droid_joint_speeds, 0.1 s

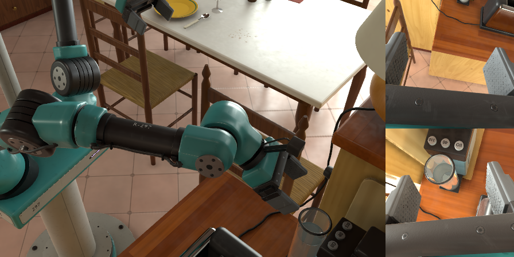R joints -16 50 45 155 -39 8, 874 -8 343, 77 17 -62, 21 -98 0, 81. L joints -10 -27 126 146 -21 18, 367 234 446, 90 -11 -42, -10 -99 4, 94. Camera 978 -533 985, -39 61 -69, 84 54 0

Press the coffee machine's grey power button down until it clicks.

[0.01, -0.04, 0.05, 0.00, 0.01, 0.00, 0.00, -0.02, 0.01, -0.01, -0.03, -0.01, 0.04, 0.00]
